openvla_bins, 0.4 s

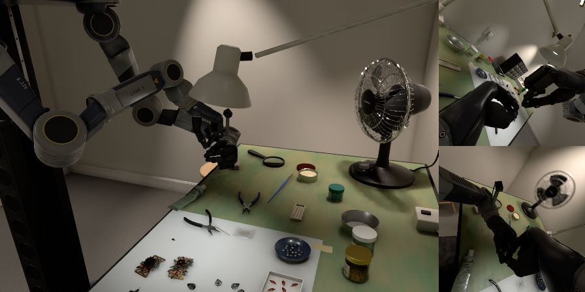R -34 -5 945, 2 95 32, 89 -16 42, 0, tips 13 41 122, 19 51 123, 7 44 75, -10 42 67, -21 40 60. L -31 30 959, -71 23 -67, -70 -23 67, 0, tips 16 -44 122, 24 -52 125, 6 -49 123, -10 -43 56, -22 -42 51. Camera 518, -4 -93 -35

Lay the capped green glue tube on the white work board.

128 128 128 128 128 128 21 128 118 130 126 139 130 128 128 128 128 128 128 128 128 128 128 128 128 128 128 128 0 128 128 128 128 128 128 128 128 128 128 128 128 128 128 128
